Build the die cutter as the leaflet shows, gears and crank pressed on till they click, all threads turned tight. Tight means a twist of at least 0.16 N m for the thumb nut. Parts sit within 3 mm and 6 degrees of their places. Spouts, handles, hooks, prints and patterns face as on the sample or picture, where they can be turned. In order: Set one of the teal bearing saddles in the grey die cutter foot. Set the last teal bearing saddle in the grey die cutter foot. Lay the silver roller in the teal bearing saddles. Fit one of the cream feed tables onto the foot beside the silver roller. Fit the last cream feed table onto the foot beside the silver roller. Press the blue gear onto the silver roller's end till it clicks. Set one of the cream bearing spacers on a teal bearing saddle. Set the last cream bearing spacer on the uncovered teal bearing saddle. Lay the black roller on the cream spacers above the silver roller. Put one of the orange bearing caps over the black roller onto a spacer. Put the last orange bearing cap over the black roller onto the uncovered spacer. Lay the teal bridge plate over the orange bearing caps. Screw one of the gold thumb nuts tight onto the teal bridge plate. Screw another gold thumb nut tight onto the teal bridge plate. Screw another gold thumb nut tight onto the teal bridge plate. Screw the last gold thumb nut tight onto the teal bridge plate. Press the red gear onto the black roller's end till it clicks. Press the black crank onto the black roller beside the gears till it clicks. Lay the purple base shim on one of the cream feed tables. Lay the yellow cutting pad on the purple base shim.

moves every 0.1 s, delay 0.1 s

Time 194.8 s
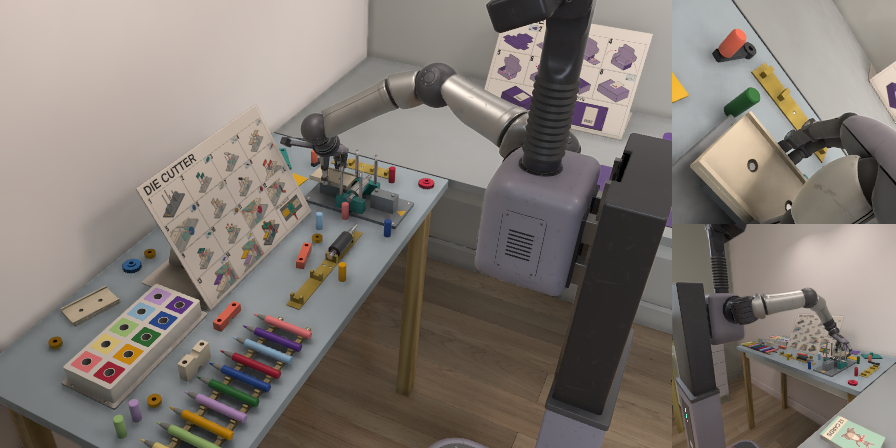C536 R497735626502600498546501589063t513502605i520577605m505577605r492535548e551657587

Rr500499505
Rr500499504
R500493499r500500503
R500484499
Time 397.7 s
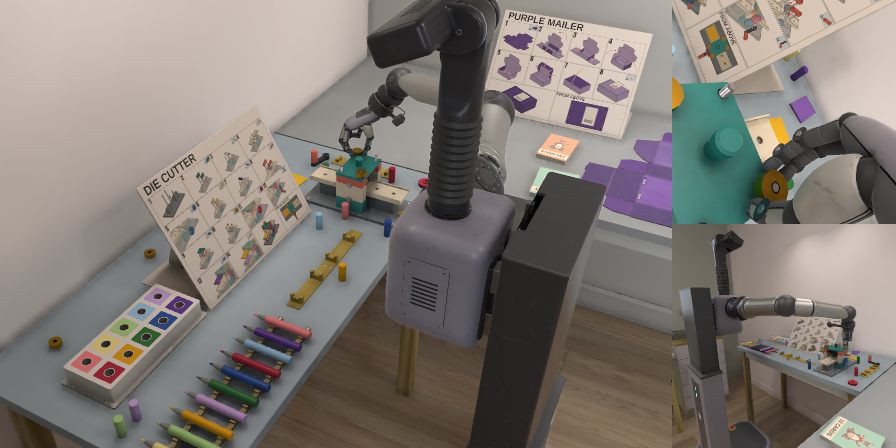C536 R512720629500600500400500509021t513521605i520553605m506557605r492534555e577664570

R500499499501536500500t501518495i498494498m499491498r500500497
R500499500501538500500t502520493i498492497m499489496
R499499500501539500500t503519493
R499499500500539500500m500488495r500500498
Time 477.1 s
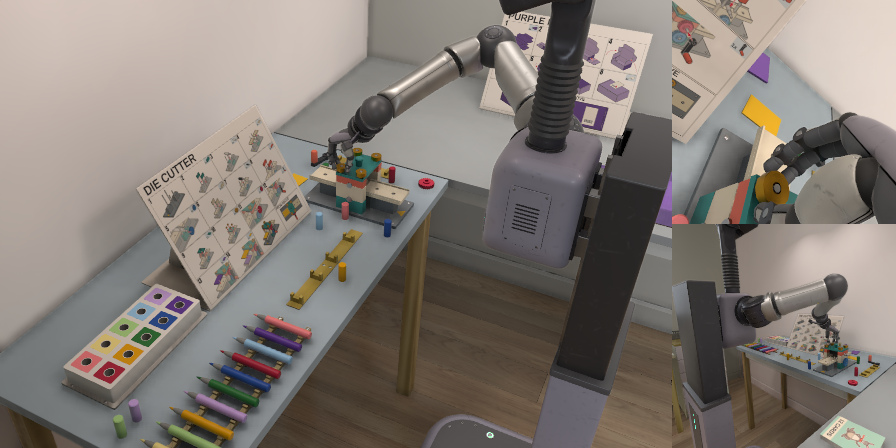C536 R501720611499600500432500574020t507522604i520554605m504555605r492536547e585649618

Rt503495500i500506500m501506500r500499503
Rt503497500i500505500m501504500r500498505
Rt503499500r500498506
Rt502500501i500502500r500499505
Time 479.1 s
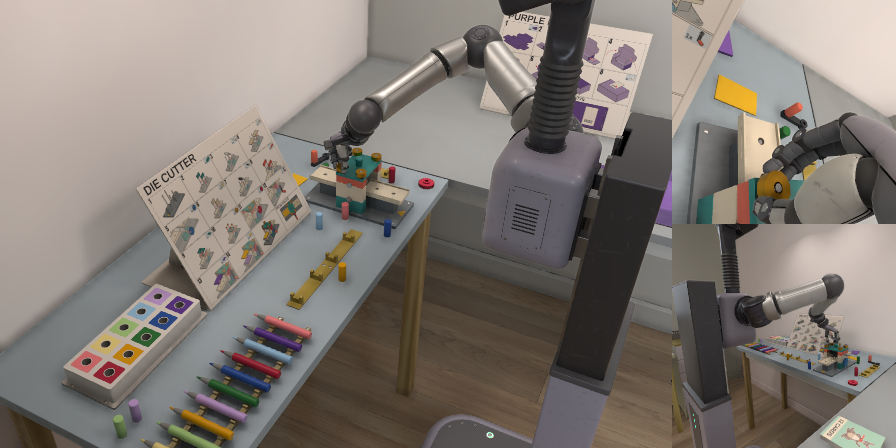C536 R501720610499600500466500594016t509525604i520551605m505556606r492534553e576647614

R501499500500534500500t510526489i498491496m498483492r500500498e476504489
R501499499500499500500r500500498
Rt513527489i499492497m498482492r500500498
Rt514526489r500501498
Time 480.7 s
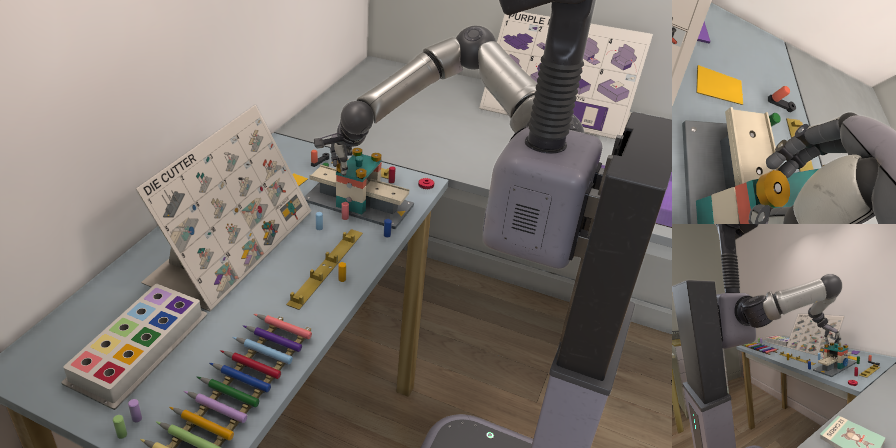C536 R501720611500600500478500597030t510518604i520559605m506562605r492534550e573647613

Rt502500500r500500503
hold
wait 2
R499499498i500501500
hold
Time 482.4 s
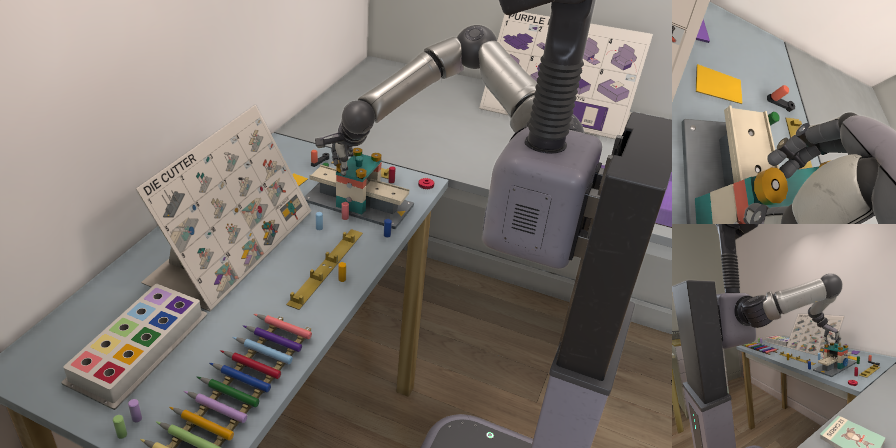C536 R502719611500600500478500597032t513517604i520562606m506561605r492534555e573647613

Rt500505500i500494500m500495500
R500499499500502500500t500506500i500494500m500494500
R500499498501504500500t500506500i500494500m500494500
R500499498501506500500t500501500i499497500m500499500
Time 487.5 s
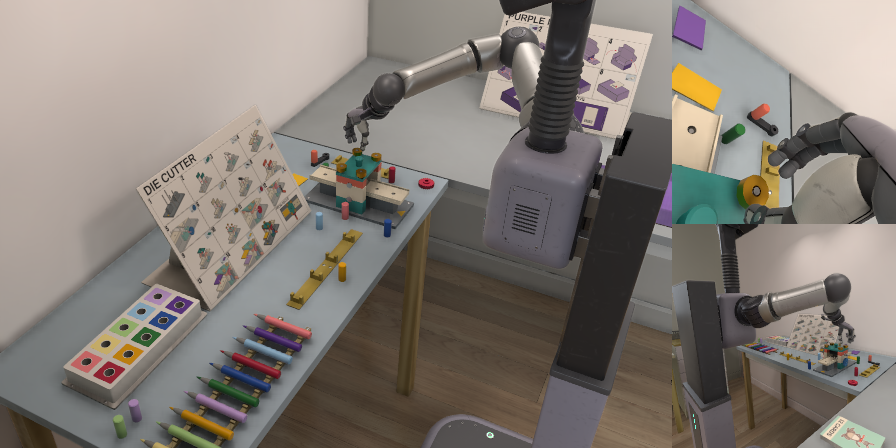C536 R512715629499600500447499585032t512517604i520562605m505562606r492534555e597650620

R500515499
hold
R500505499
hold
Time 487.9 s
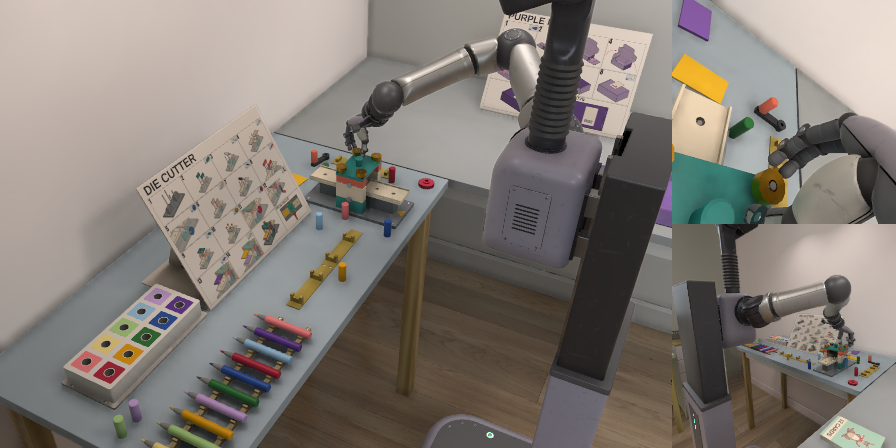C536 R512719629500600500447500585032t512517604i520562605m505562606r492534555e596651620

hold
hold
Rt500503501i500496500m500495500
R499499498500501500500t500504501i500495500m500494500
Rt500504500i500495500m500494500
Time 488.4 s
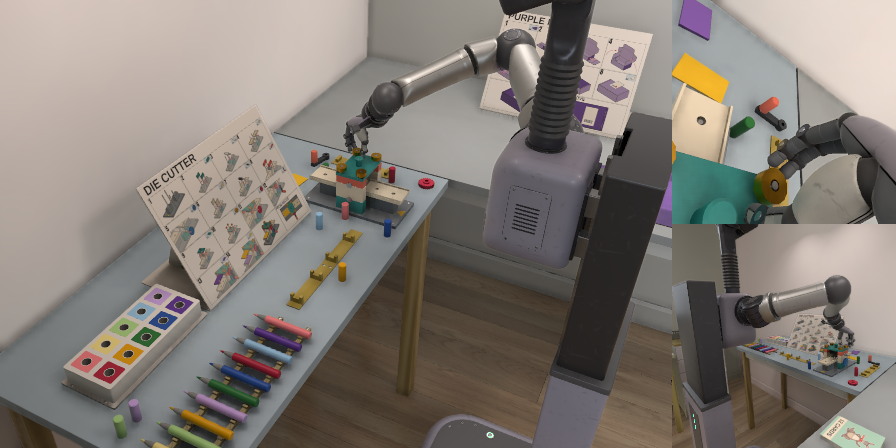C536 R512720629500600500447500585029t512518605i520559605m505559606r492534555e596651620

R499499499500502500500t500506500i500495500m500494500
R500499499500503500500t500506500i500495500m500499500
R500499499501506500500i500495500m500500499
R500499498501511500500t500502500i500498500m500498499
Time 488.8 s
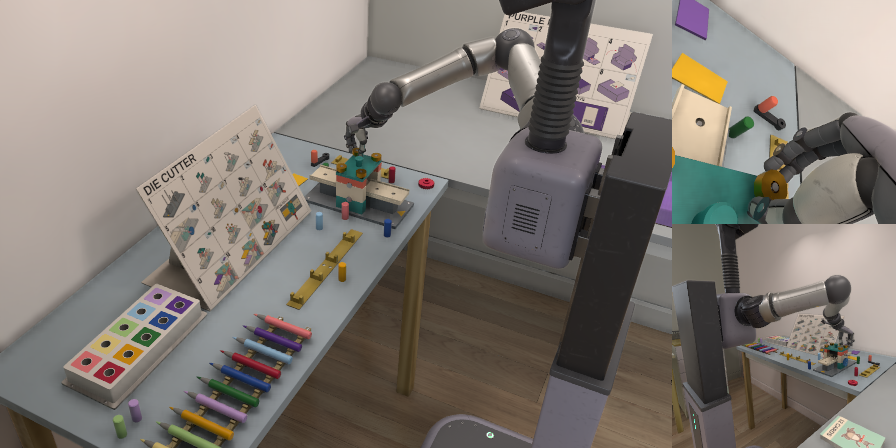C536 R511719629500600500449500586020t513523605i520554606m505556606r492534555e595651620

R500499499500517500500t501512496i499494498m500491497r500500499
R500499499500524500500t502522492i498490496m499487495r500500497
R500499499500531500500t503525490i498488495m499485494
R500499499500536500500t504525490e470498493
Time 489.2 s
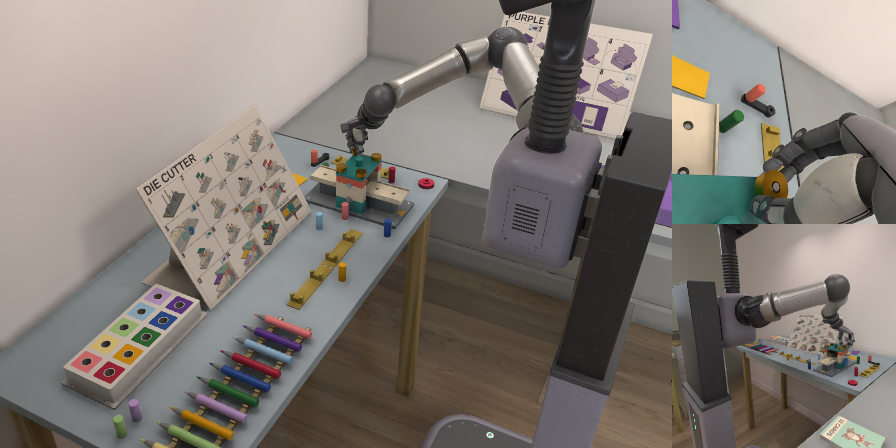C536 R511720629500600500468500595016t511525604i520552605m505555606r492534553e591650619

R500499499500538500500t506528488i498487495m500483493r500500498
R501499500500538500500m499482492r500500498
R501499500501537500500t509528488r500500498
R501499499501530500500i498489496r500500498
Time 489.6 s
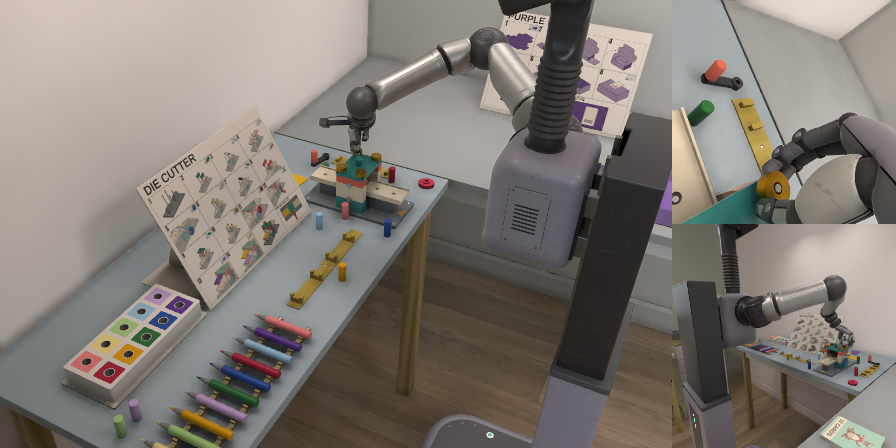C536 R511720629500600500510500600015t507525604i520550604m505556606r492534551e581649617

R502499499500523500500t512529487i498490496r500500498
R501498499500517500500e489505497
R501499499500500500500
Rt514528487r500501499
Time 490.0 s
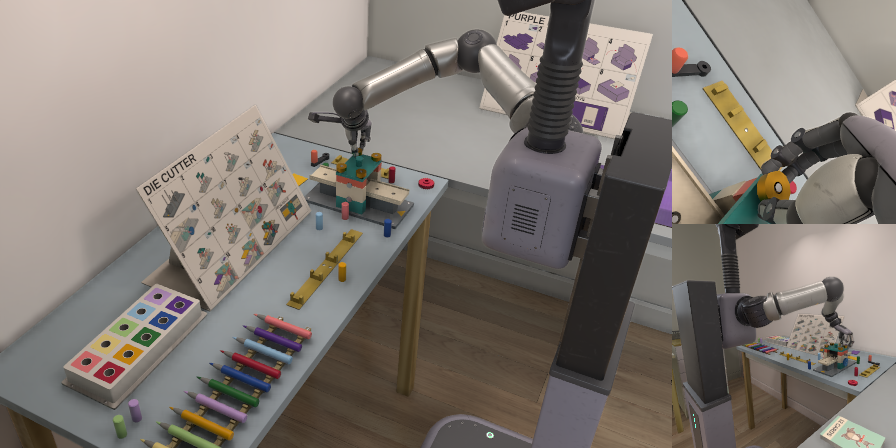C536 R511720629500600500534500594014t506526604i521549604m503556606r492534549e574650614

hold
hold
Rt514528487i497489495r500501499
Rt514527489i497489496
R501499499500500500500t507514496i498495498m501491497
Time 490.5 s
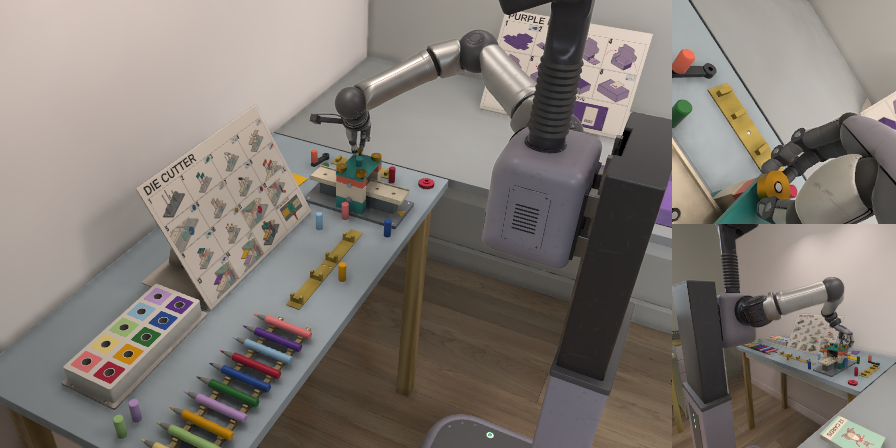C536 R511720629500600500529500596015t507526604i520550604m503556606r492536547e575650615

R501499499500498500500t499500500i501500500m500500501r500499501
R501499499500496500500t500499500i500502500m500502500
R501499498500495500500t501498500i500503500m499503500
R500499498500495500500t501497500i500504500m499503499
R500499499500495500500t503493500i500509500m500506499r500500502
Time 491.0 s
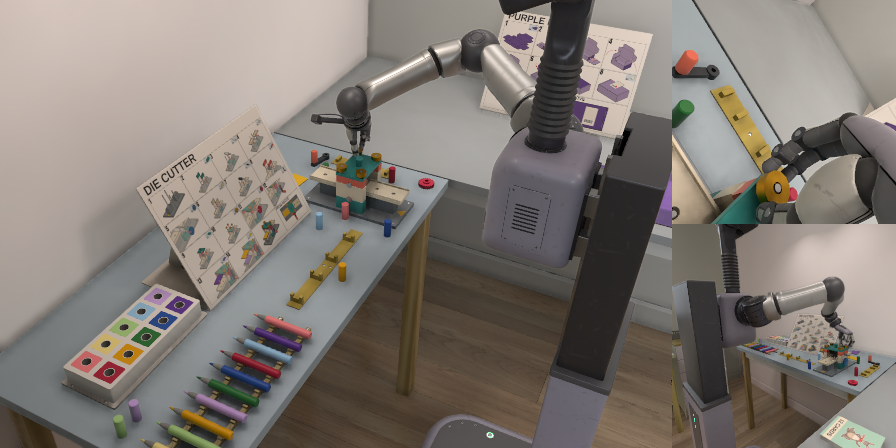C536 R511720629500600500525500597019t506523604i521552604m503558606r492535548e576650615

Rt504494500i500510500m501503499r500499504
Rt504496501i499506501m502501500r500499505
Rt503499501m502499500r500500505
R500499498t502500500r500500503
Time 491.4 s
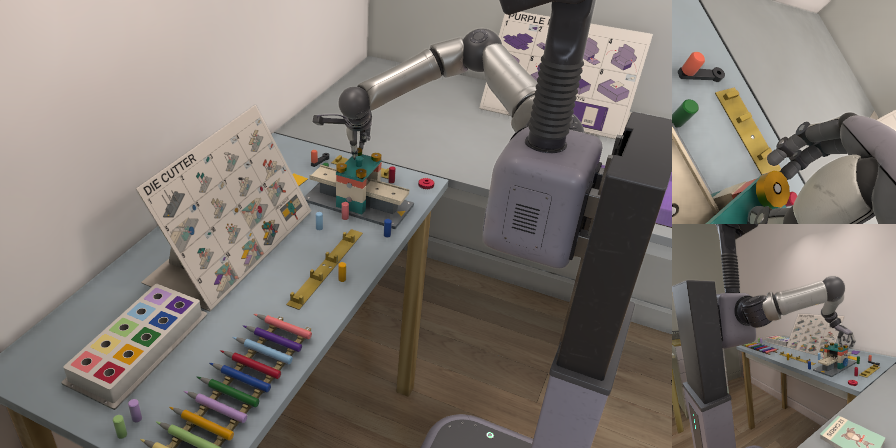C536 R511720630500600500521500598033t510517604i521562605m504562605r492534552e577650615

Rr500500502
hold
R500497499t501500500
R500490499
R501482499
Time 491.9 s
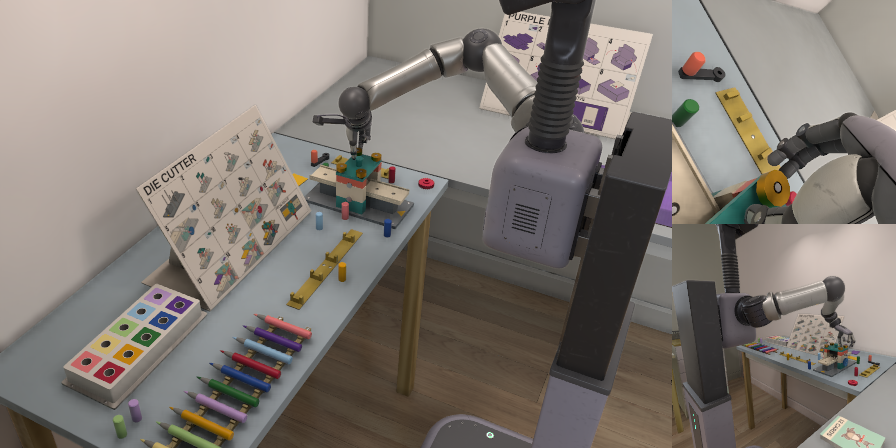C536 R511720629500600500521500598032t512517604i520562606m505562605r492534555e577650615

R501478499
R501479499
R500486499
hold
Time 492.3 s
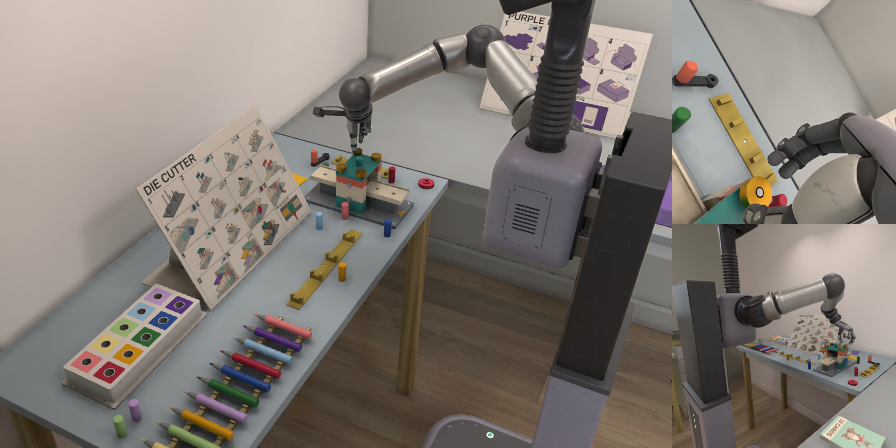C536 R511714629500600500521500598032t513517604i520562606m505562605r492534555e578647615

hold
hold
hold
Rt500497501i499505501m500496498
Rt500488501i497514501m499483487
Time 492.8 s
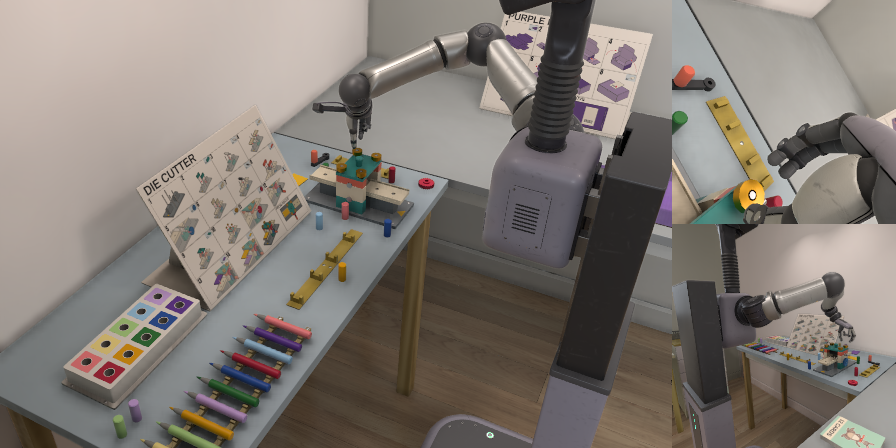C536 R511712630500600500521500598032t513517604i520562606m505561605r492534555e578646615

Rt500479500i495522499m499477473
Rt500477498i495521497m500481466
Ri495514497m501493475
Rm501500486
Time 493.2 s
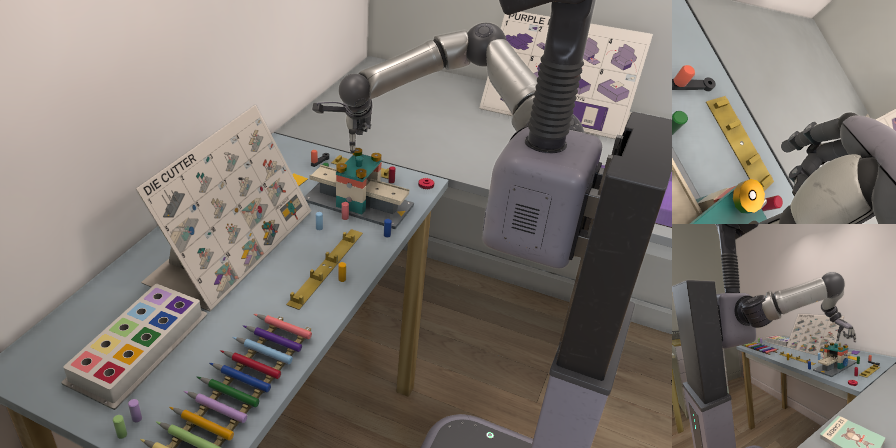C536 R511712630500600500521500598054t512495604i515585605m504537573r492534555e578646615

Rt500497499m501500493
Rm500499496
R501498499t500508501i500491502
R507494499500498499500t500517501i500488502
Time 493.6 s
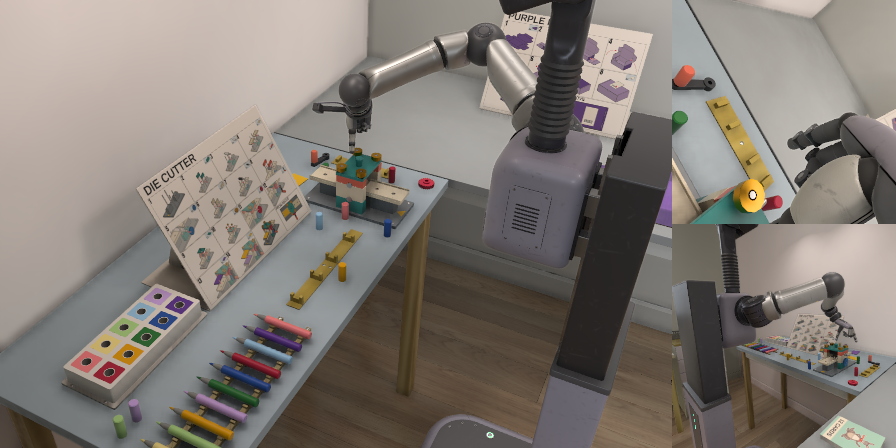C536 R511712630500600500521500598061t512490603i512590604m505537563r492534555e578646615

R515490501500497497500i500485501
R530492504499495494500t500511500i500488500
R543499506499493492500t500507500m500500499
R555512508498491489500t500503500i500498500
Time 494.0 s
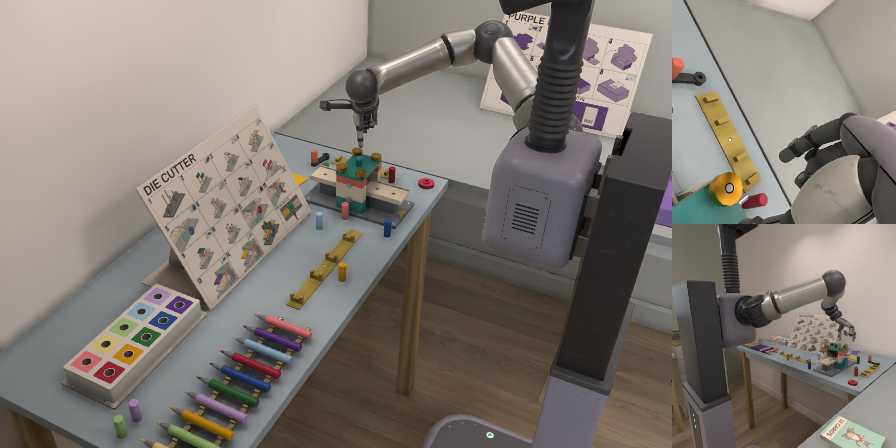C536 R517710630504600500517499599034t512507604i513572605m505536563r492534555e582645616

R562524509498489486500i500499500
R564533509499488484500e547521510
R562537508499488484500m500500501e546526508
R556536507500489486500e541526505
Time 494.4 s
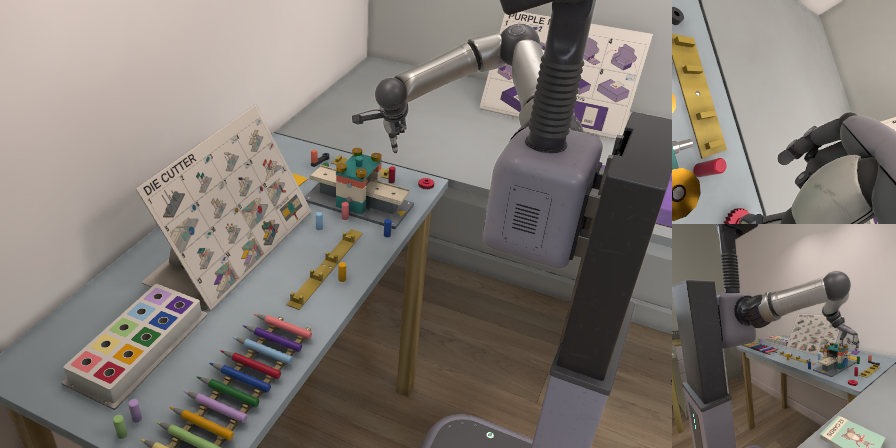C536 R535716634517599499506500600031t512510604i513570605m505536562r492534555e597649620

R548533506500491488500
R537526504500494491500
R526519503500496494500
R514511501
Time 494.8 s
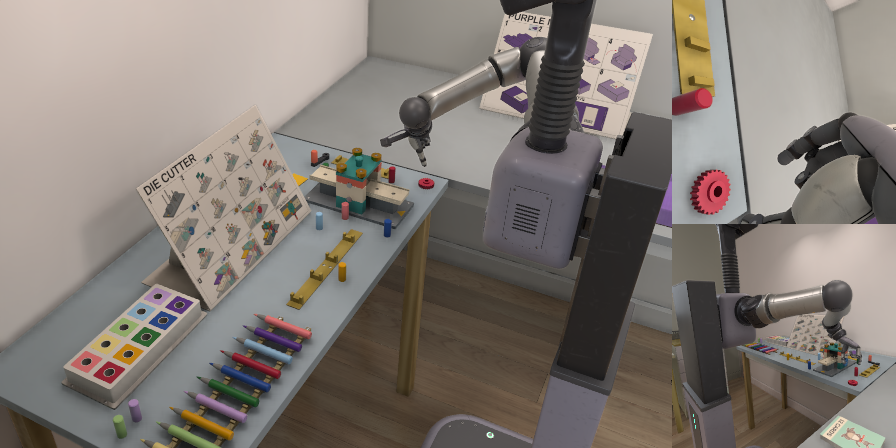C536 R554729636532595502495500600031t512510604i513570605m505536563r492534555e610656621

R506505500
hold
hold
hold
R500506500
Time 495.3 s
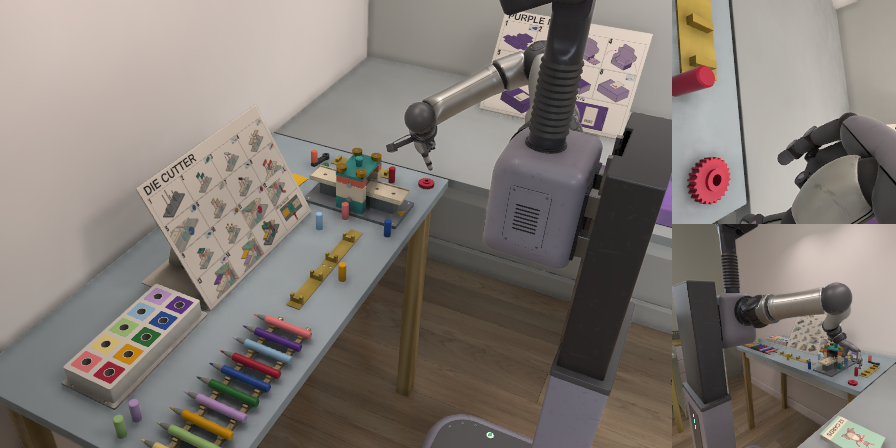C536 R556731637533594502493500600031t512510604i513570605m505536563r492534555e612658621

R500515501
R501525502
R501531503500500499500
R501532502
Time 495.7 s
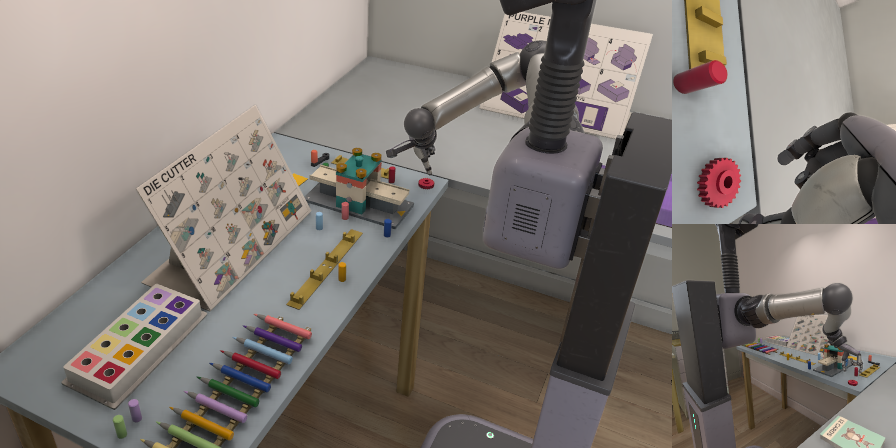C536 R556736637534594502493500600031t512509604i513570605m505536563r492534555e610658621

R500529501
R500524500
R500519499
R500512499
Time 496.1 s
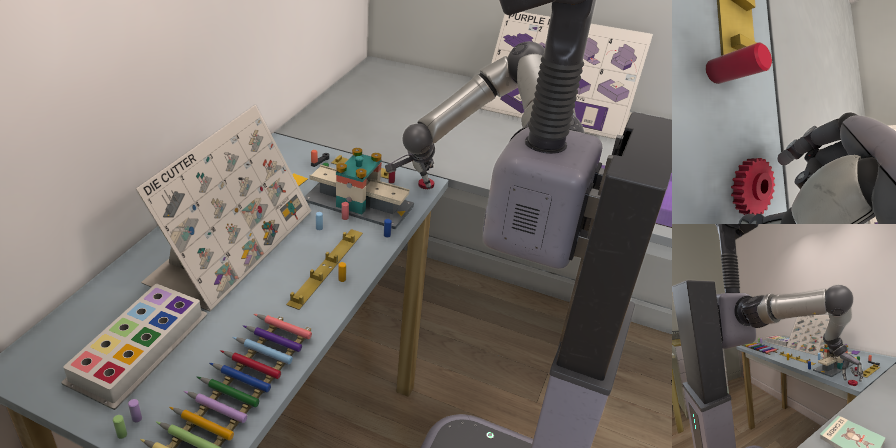C536 R556746638534594502493500600031t512509604i513570605m505536563r492534555e605659622

hold
hold
Rt501499500
hold
hold
R500499499
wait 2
Rt501504500i501496500
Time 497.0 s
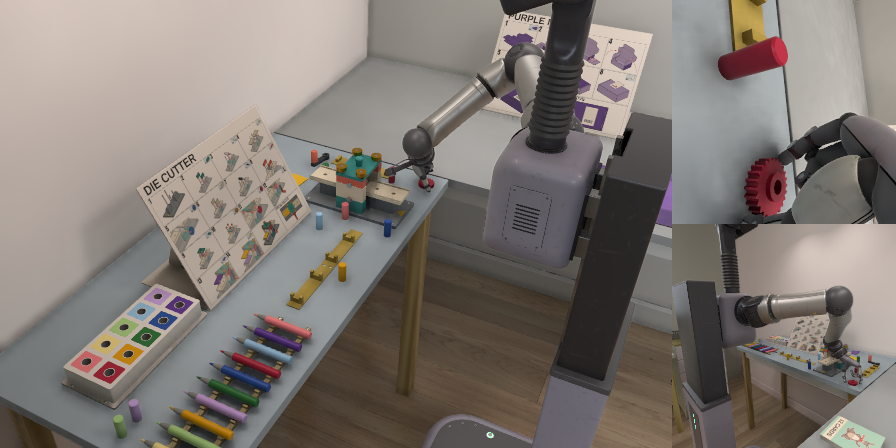C536 R556748638534594502493500600031t512509604i512570605m505536563r492534555e603660622

Rt500505500i500495500
Rt500505500i500495500
Rt500505500i500495500
Ri500495500
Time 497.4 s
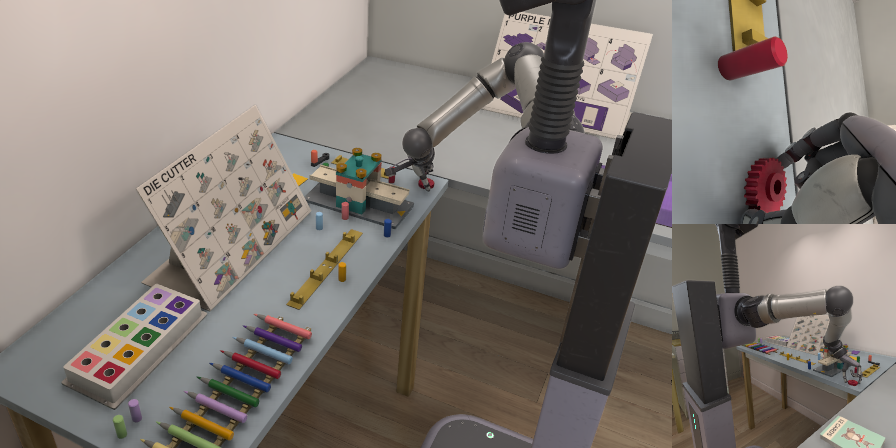C536 R556748638534594502493500600025t512513604i512566605m505536563r492534555e603660622

Rt500504500i500495500
Rt500504500i500497500
Rt501506499i501493499m500500499
Rt501513498i502486497m500500497r500500498
Rt502519495i503479494
Rt501513497i502486497m500500497r500500497
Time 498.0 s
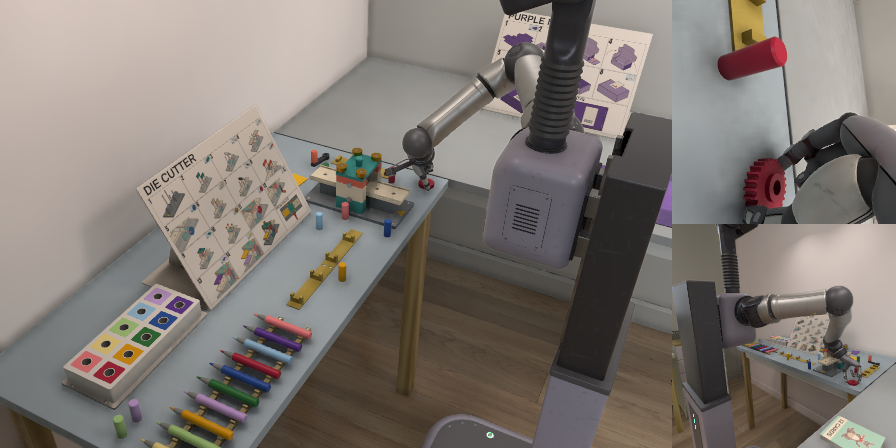C536 R556748638534594502493500600021t512516604i512563605m505536562r492534555e603660622

Rt501507499i501493499m500500497
Rr500500498
Rt501508499m500500497r500500498
Rr500500498
hold
Ri500493499m500500498r500500498
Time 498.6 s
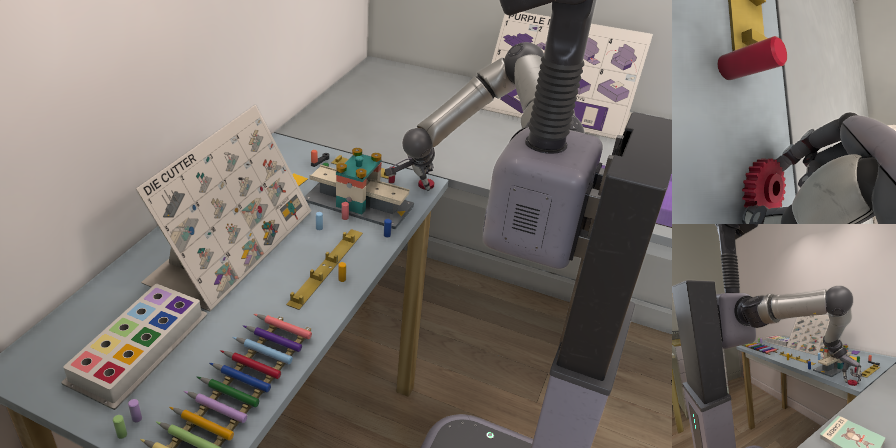C536 R556748638534594502493500600021t513516604i513561605m505537556r492534550e603660622

hold
hold
R500500500m500501498r500501499
hold
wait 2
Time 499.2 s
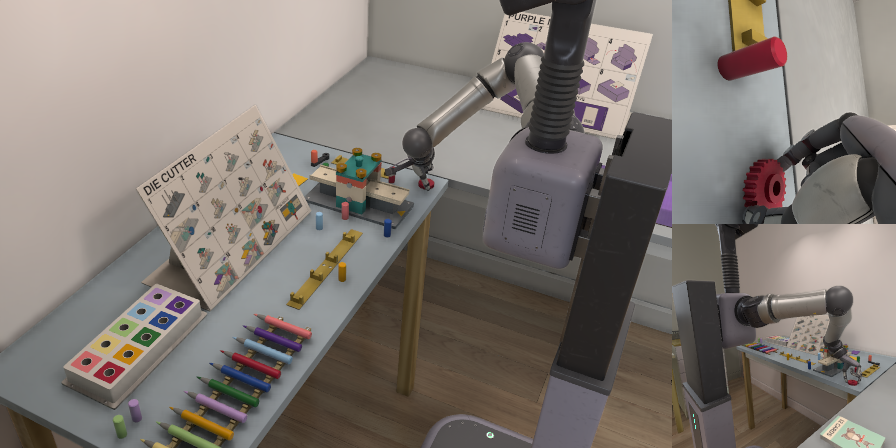C536 R556748638534594502493500600021t513516604i512562605m505538553r492535548e603660622

R500489500r500501499
R499479500499500502500t501509498i501491498
R494469501495499509500t500508499i501492499
R488466502489499517500
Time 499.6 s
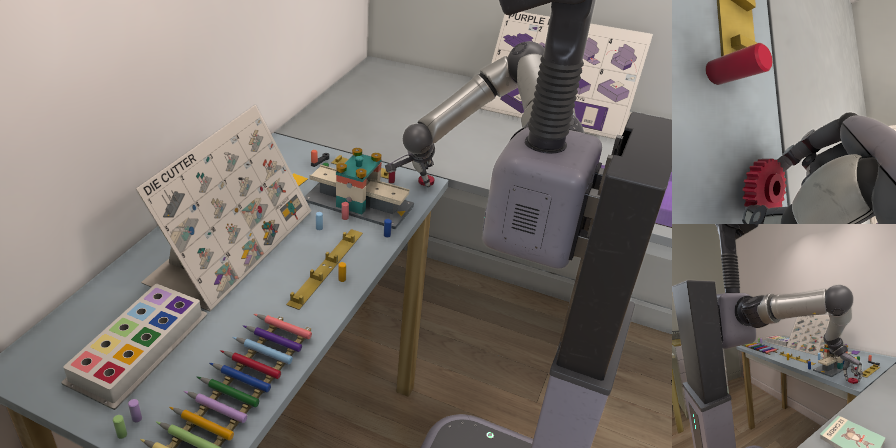C536 R556745638534594502493500600021t513516604i512562605m505538553r492536547e605659622

R483468504483498525500
R481473506480497529500t501508499
R480477506477494531500
R480480506476492531500
